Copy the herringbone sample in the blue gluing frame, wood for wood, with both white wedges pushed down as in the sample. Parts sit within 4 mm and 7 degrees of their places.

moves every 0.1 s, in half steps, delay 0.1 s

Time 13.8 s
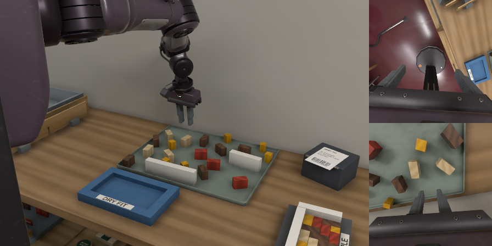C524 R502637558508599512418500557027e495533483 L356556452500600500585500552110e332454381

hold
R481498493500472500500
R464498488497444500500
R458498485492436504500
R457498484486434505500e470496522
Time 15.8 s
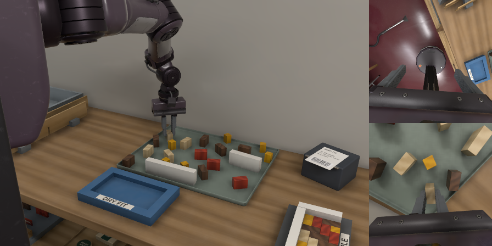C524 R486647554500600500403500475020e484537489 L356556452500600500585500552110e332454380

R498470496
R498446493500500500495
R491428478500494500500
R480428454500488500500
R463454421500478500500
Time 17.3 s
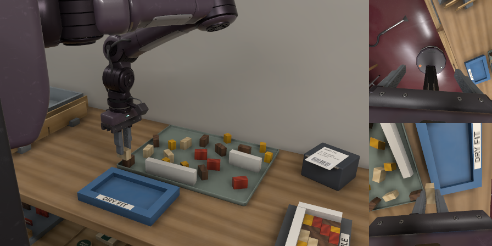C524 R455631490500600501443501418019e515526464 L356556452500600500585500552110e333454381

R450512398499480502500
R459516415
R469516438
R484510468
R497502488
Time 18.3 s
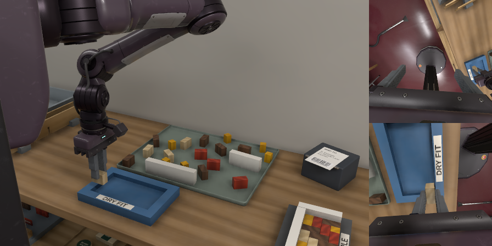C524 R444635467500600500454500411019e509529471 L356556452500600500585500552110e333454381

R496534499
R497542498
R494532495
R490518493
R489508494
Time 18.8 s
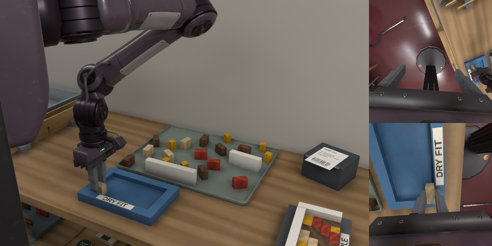C524 R443644467500600500454500411019e504531476 L356556452500600499585500552110e333454381

hold
hold
R498498499500500500500
hold
hold
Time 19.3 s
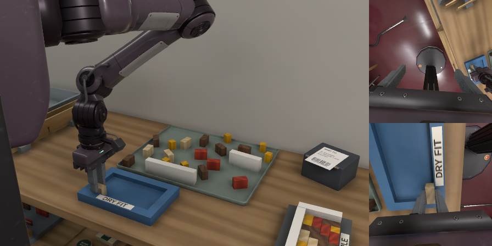C524 R443645467501600500454500411019e503532477 L356556452500600500585500552110e332454381

hold
R500498497500500500500
hold
hold
hold
R500498497500500500528
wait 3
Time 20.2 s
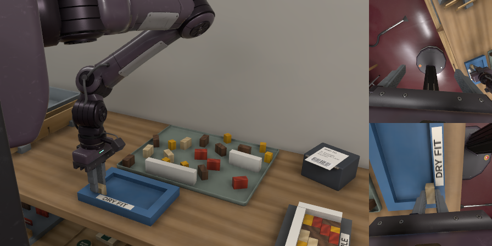C524 R443645467501600500454500411019e503532477 L356556452500600500585500552110e333454381

hold
hold
hold
hold
hold
R497482500502500501500
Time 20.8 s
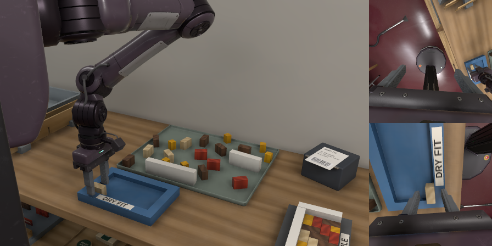C524 R443645467501600500454500411047e503532477 L356556452500600500585500552110e333454381

R493456502500500503500
R505450526499498502500
R524462564500496500500
R538478595500494500500
R544492607500494500500
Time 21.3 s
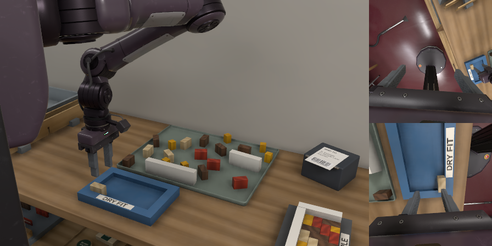C524 R446635477500600500456500410047e509528471 L356556452500600500585500552110e333454381

R543502609501496498500
R540508602501496498500
R532510586
R526512565
R516508538
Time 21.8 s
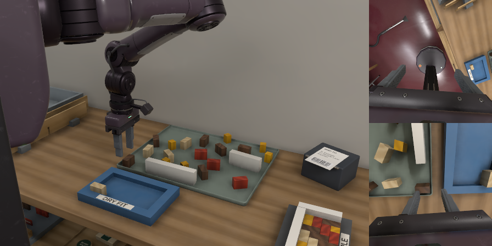C524 R456637505500600500459499409047e509527471 L356557452500600499585500552110e332454381

R507502513
hold
hold
R498502496
R498518496500504500500
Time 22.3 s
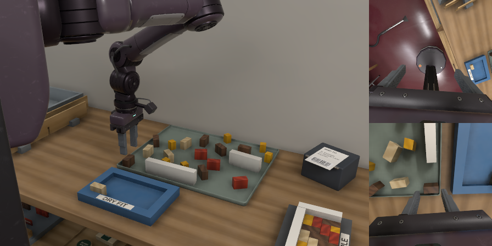C524 R458638509500600500459500409047e508527472 L356556452500600500585500552110e332454381

R498534496500508500500
R498538496
R498534496e483502519
R500520497e487498513
hold
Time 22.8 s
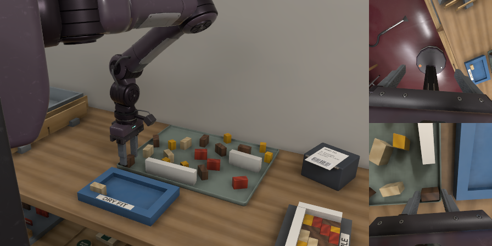C524 R457647508500600500456500410047e505529476 L356557452500600499585500552110e333454381

R501498496
hold
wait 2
R501498498
hold
hold
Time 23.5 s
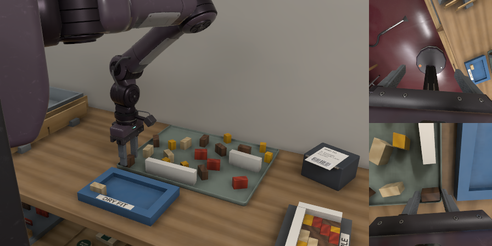C524 R458647509500600500456500410047e504529476 L356556452500600500585500552110e332454381

hold
R500498497500500500489
hold
hold
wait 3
R500486497
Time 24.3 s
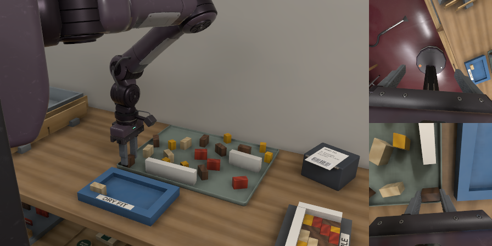C524 R458647509500600500456500410040e504529476 L356556452500600500585500552110e332454381

R500462497500500500495
R496442492
R493430480
R485438453500502500500
R471464420
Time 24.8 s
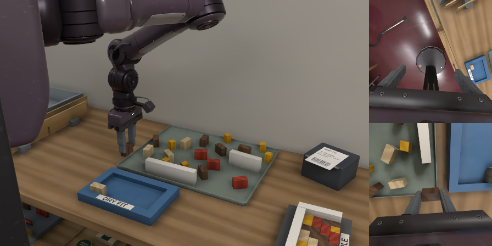C524 R457634506499600500456500410040e509527471 L356556452500600499585500552110e332454381

R465490402500502500500
R463508401498502499500
R469516413498502499500
R476516433
R485512458
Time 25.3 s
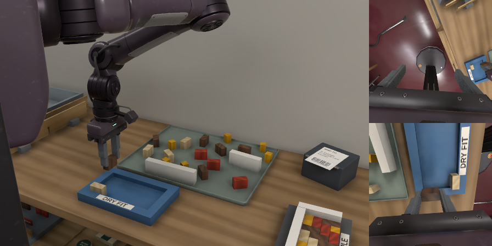C524 R448634481500600500454500411040e511527469 L356556452500600500585500552110e332454381

R493504480
hold
hold
hold
R498514499
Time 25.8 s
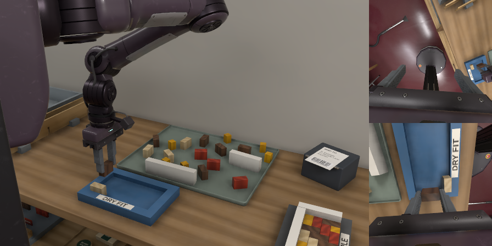C524 R447635478500600500454500411040e510527470 L356556452500600500585500552110e333454381

R498532499
R498538499
R498534499
R496524499
R493514500
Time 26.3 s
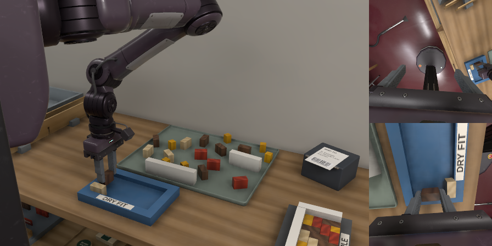C524 R447644478500600499454500411040e507530473 L356556452500600500585500552110e333454381

R496506499
R496500499
hold
hold
R496498499502500501510
R496498499502500501505
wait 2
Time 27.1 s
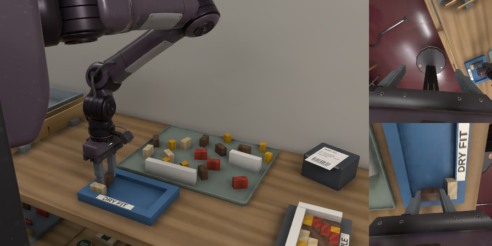C524 R446645478500600500454500411040e506531475 L356556452500600500585500552110e332454381

hold
hold
hold
hold
R501484498
R504458498500498500500
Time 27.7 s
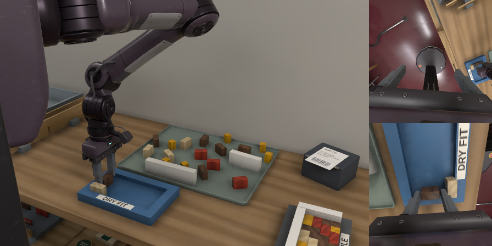C524 R445645478500600500454500411045e505531475 L356557452500600499585500552110e332454381

R515448507500482500500
R535454520500456500500
R551470532500438500500
R558488537500432500500
R558498540500428500500
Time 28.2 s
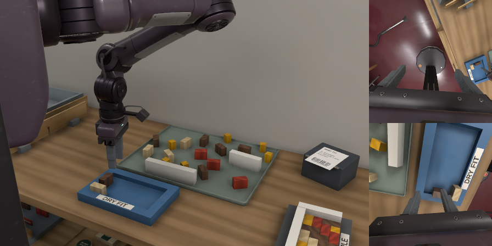C524 R454634484500600500489500401045e514526465 L356556452500600500585500552110e332454381

R558498540501428498500
R558498540501428498500e514498473
R559498538500428500500e511500476
R565502543500434500500e508498483
R576510549501446498500e503498492
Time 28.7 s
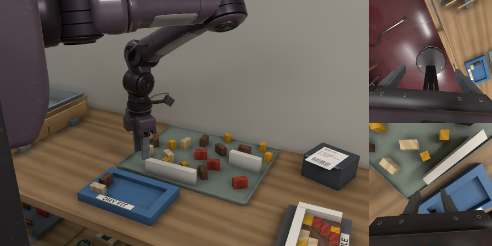C524 R471634496500600500554500416045e519525457 L356556452500600500585500552110e332454381

R573514549501464498500e498502499
R559514541
R539510525
R517504508
R501498498
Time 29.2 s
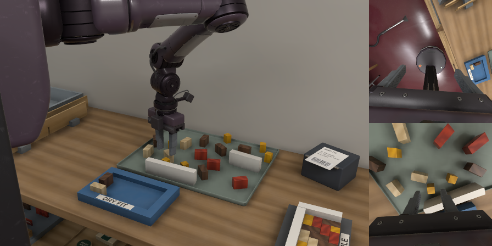C524 R487638507500600500571500430045e519525456 L356556452500600499585500552110e332454381

hold
hold
R498518496500498500483
R496536495500496500500
R498540496
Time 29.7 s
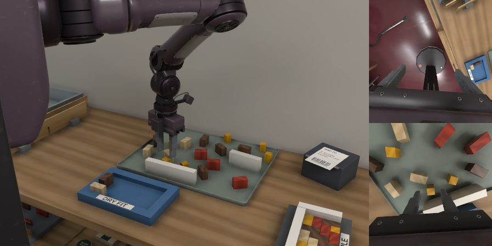C524 R487641507500600500572500430045e519525457 L356556452500600500585500552110e332454381

R498534496
R501518496
hold
hold
hold
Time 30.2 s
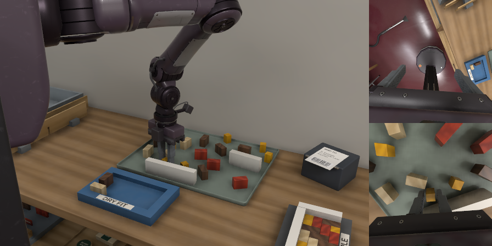C524 R487647507500600500572500431028e516526461 L356556452500600500585500552110e332454381

R498498499
hold
hold
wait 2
R500498497500498500488
hold
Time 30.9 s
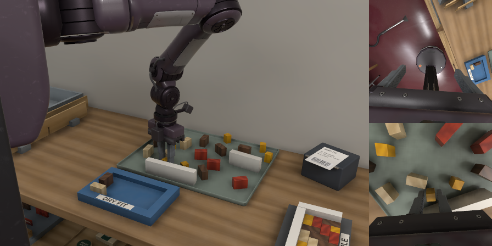C524 R486647507500600500572500431028e516526462 L356556452500600499585500552110e332454381

hold
hold
hold
hold
R500482497502500501496
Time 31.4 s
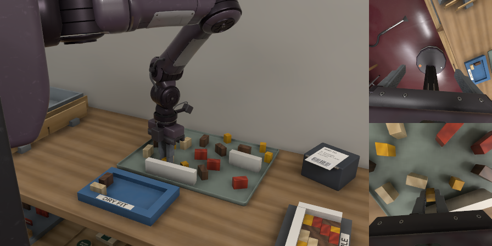C524 R486647507500600500573500431020e516526462 L356556452500600500585500552110e332454381

R500456497
R487436490500498500500
R467426477498492499500
R438440462498480499500
R408472446500470500500
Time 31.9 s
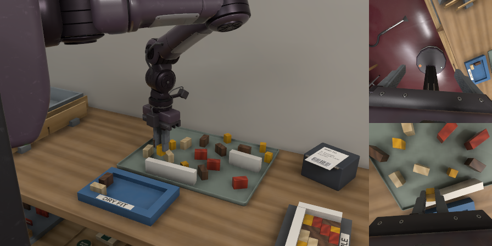C524 R482633504500600500576500435020e520524455 L356556452500600500585500552110e332454381

R391496439500468500500
R391508438500474500500
R406514445500484500500
R427518457
R455514470499498502500
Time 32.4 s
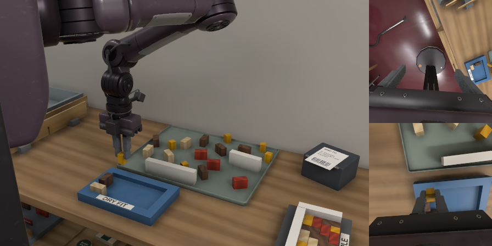C524 R454634489501600500589500454020e515526464 L356557452500600499585500552110e332454381

R481504485
hold
R500498497
hold
R500508497
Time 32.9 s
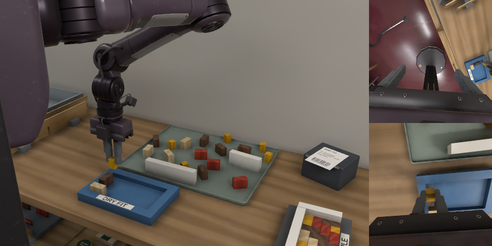C524 R451635486500600500589500454020e512527468 L356556452500600500585500552110e333454381

R498524499
R500536497
R501542496e480506523
R496532492
R487514487
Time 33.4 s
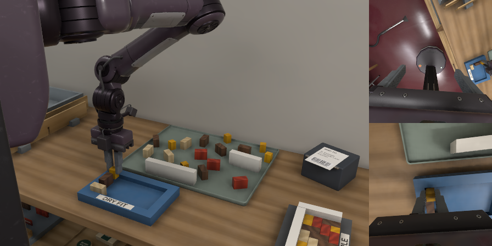C524 R450644486500600500589500454020e509529472 L356556452500600500585500552110e332454381

R486504479
R485500481
R489500484
R492498491
hold
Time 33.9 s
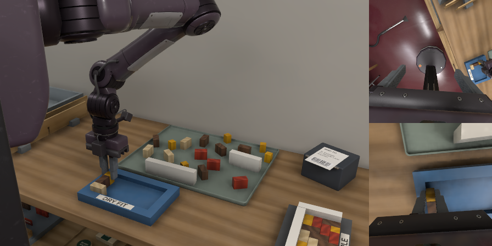C524 R448645482500600500589500454020e506530474 L356556452500600500585500552110e332454381

hold
hold
R497498498502500501510
R497498498502500501508
hold
hold
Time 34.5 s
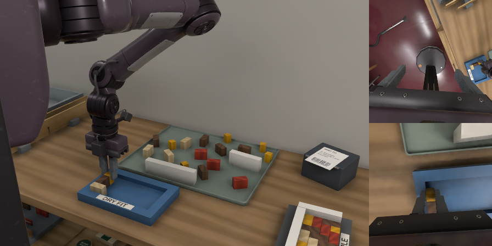C524 R448645482500600500589500454020e506530474 L356556452500600500585500552110e332454381

hold
hold
R501484498
R501460498500498500500
R524448506500484500500
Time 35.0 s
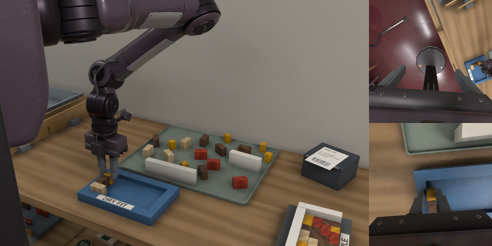C524 R447644482500600500589500454028e507529474 L356556452500600499585500552110e332454381

R561454516500462500500
R590472524500442500500
R605488531500432500500
R611498533498430499500e534490433
R610500534500428500500e526494444
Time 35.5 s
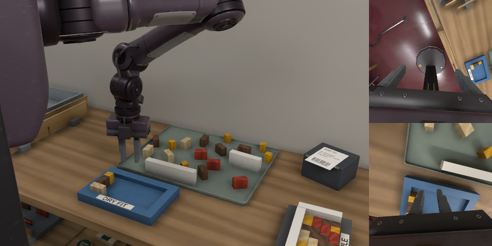C524 R465635488500600500600500493028e519524457 L356556452500600500585500552110e332454381

R607502535500438500500e517494458
R605508531501456498500
R590512527501474498500
R571514519
R544510511
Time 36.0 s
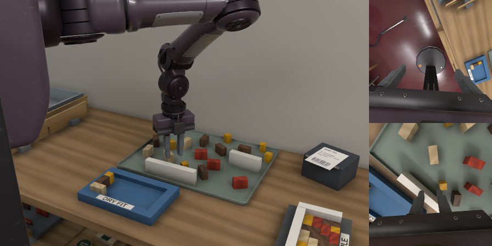C524 R495637498500600499591500541028e524522446 L356556452500600500585500552110e332454381

R519502502
hold
hold
hold
hold
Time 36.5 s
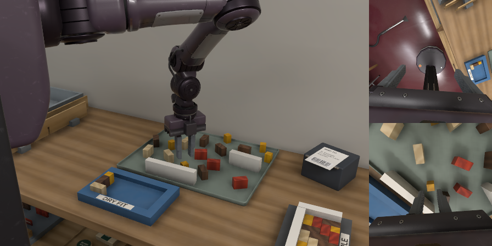C524 R500638500500600500591500541028e524522446 L356556452500600500585500552110e332454381

R501518498500496500500
R501536498500494500500
R501540498
R500534497
R498518499
